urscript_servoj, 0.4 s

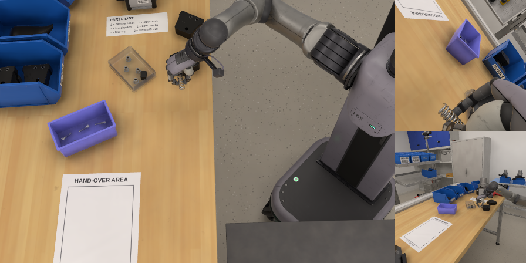R joints 144 114 65 125 60 97 -137, 359 -436 77, 0 1 -100, 80 -60 0, 3, tips 13 28 104, 13 50 105, 6 37 55, -9 34 50. Torso joints 754. Camera 823 156 1278, -29 -34 -90, -70 72 -5
servoj([2.5213, 1.9820, 1.1295, 2.1790, 1.0441, 1.6906, -2.3942])
rq_move(245)
set_thumb([0.013, 0.028, 0.104])
set_index([0.013, 0.050, 0.105])
set_middle([0.006, 0.037, 0.055])
set_ring([-0.009, 0.034, 0.050])
set_torso([0.754])

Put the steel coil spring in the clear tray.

servoj([2.5111, 1.8688, 1.1203, 1.7817, 0.9660, 1.5814, -2.4644])
rq_move(255)
set_thumb([0.014, 0.038, 0.100])
set_index([0.015, 0.041, 0.101])
set_middle([0.006, 0.037, 0.053])
set_ring([-0.009, 0.035, 0.048])
